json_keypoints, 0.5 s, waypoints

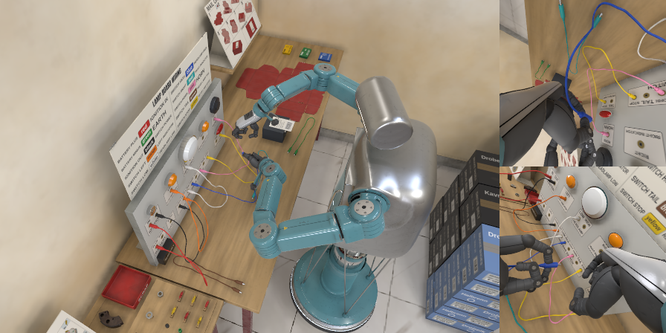R 549 -117 250, 0 1 -100, 91 42 0, 13, tips 17 27 107, 17 66 108, 7 44 74. L 531 -58 226, 93 -36 3, 23 67 70, 0, tips 17 -35 106, 19 -56 108, 7 -44 63. Base. Camera 200 877 1329, 20 -61 -77, -95 -32 0
{"right": {"points": [549.1, -118.1, 369.6, 534.4, -124.2, 249.5, 564.1, -110.5, 249.6], "thumb": [17.0, 27.3, 106.7], "index": [17.5, 66.3, 107.9], "middle": [6.6, 43.8, 73.6]}, "left": {"points": [419.6, -14.6, 222.1, 533.8, -50.9, 233.4, 529.1, -64.5, 219.1], "thumb": [17.3, -35.2, 106.3], "index": [18.7, -56.4, 108.5], "middle": [6.7, -44.5, 62.8]}, "base": [0.0, 0.0, 0.000]}

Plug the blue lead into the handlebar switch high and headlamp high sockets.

{"right": {"points": [548.7, -118.0, 368.6, 534.4, -124.2, 248.5, 564.2, -110.6, 248.7], "thumb": [17.1, 27.0, 106.7], "index": [16.8, 66.4, 108.1], "middle": [6.6, 43.7, 73.4]}, "left": {"points": [502.5, 56.6, 246.2, 622.9, 54.1, 248.7, 621.2, 40.0, 234.6], "thumb": [19.6, -53.1, 95.8], "index": [22.6, -37.5, 94.5], "middle": [6.7, -44.5, 62.7]}, "base": [-0.1, 0.0, 0.000]}
